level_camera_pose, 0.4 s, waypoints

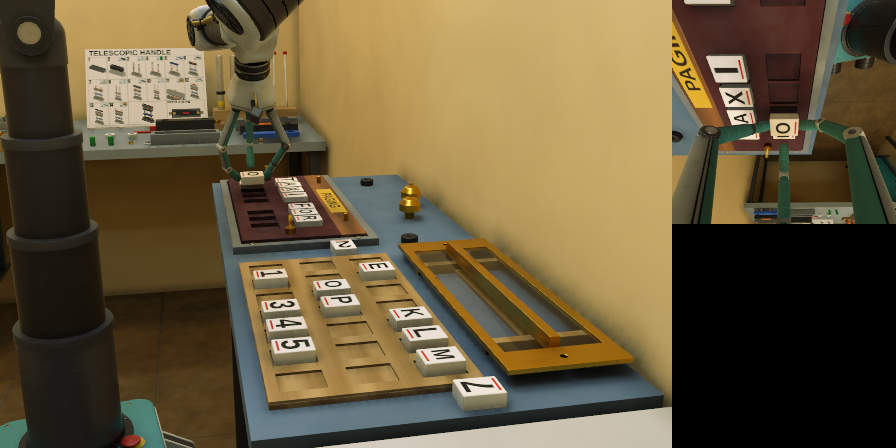R -158 306 1356, -8 91 40, -93 -21 29, 40, tips 0 -29 199, 25 15 200, -18 10 198. Base. Camera 360, 0 29 96, 100 0 0
R461576589492591540407479529040t500500500i500500500m500500500 B500500500

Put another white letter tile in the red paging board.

R461579589492591540406479529025t500505499i494493498
